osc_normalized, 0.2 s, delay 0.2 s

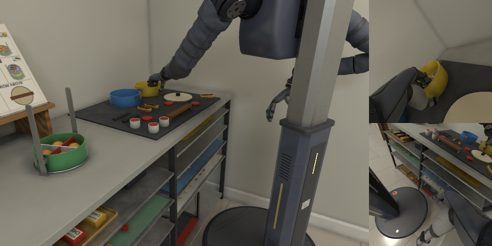R 119 -201 810, -38 7 -92, 63 74 -21, 96, tips 15 -12 123, 21 106 124, 4 106 125, -13 107 122, -28 104 102. L 745 120 843, 37 2 -93, -93 -5 -37, 26, tips 15 -26 125, 21 -67 125, 4 -67 125, -13 -68 122, -28 -70 109. Base. Camera -576 800 1253, 77 -51 -39, -55 -84 0

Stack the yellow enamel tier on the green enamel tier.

[0.000, 0.000, 0.000, 0.000, 0.000, 0.000, -1.00, 0.000, 0.000, 0.000, 0.000, 0.000, 0.000, 0.000, 0.000, 0.000, 0.000, 0.000, 0.000, 0.000, 0.000, 0.000, 0.000, 0.000, 0.000, 0.000, 0.000, 0.000, 0.82, 0.000, -0.023, 0.000, 0.000, 0.037, 0.000, 0.000, 0.023, 0.001, 0.000, 0.025, 0.000, -0.001, 0.020, 0.000, 0.000, 0.000, 0.000]
